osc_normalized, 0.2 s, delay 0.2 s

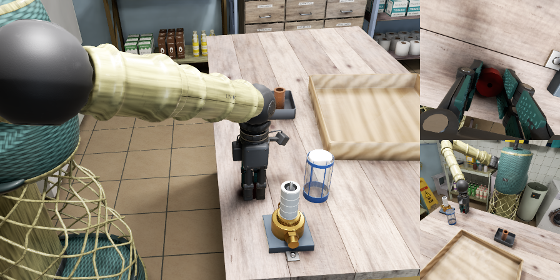R 698 -183 881, -1 -1 -100, 11 -99 1, 34. Camera 676 -892 1511, -9 82 -57, 100 7 -5

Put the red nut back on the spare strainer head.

[-0.004, 0.003, 0.098, 0.000, 0.000, 0.000, 0.59]
